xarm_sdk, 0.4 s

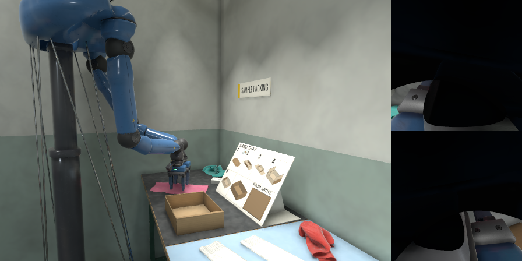R 401 -106 27, 0 1 -100, 68 -73 0, 58. L 468 -38 26, -1 0 -100, -68 73 1, 61. Base. Camera -213 -1199 462, 56 83 -10, 83 -56 -1
right.set_servo_cartesian([400.5, -105.6, 26.9, -179.9, -0.3, 43.0])
right.set_gripper_position(527)
left.set_servo_cartesian([468.0, -38.3, 26.4, 179.7, -0.3, -136.8])
left.set_gripper_position(550)
base.move(0.0, 0.0, 0.0)

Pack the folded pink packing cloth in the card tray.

right.set_servo_cartesian([400.7, -104.9, 13.9, -179.9, -0.4, 43.0])
left.set_servo_cartesian([467.2, -38.4, 14.0, 179.8, -0.2, -136.8])
left.set_gripper_position(523)
base.move(0.0, 0.1, 0.0)
